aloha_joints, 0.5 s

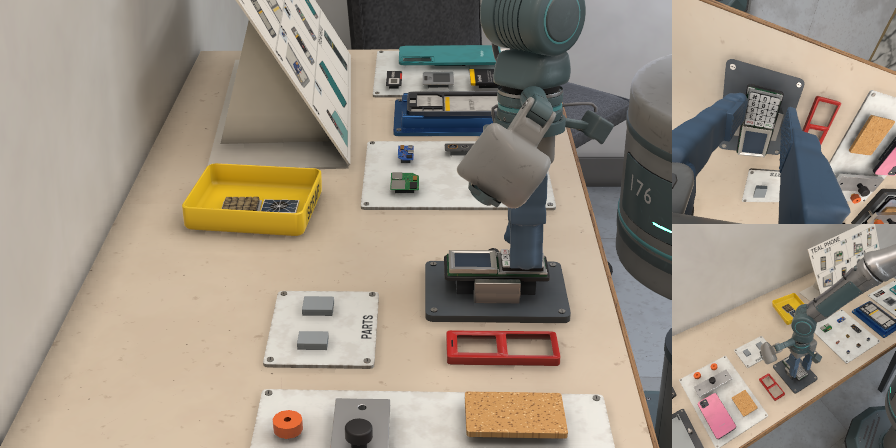R joints -22 30 111 11 34 42, 517 224 64, 6 14 -99, 48 86 15, 45. Torso joints 115. Camera 1088 1061 652, -35 -81 -48, -91 41 -3
[-0.383, 0.519, 1.929, 0.187, 0.588, 0.737, 0.50, 0.115]

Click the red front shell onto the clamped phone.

[-0.460, 0.678, 1.615, 0.089, 0.763, 0.894, 0.64, 0.115]
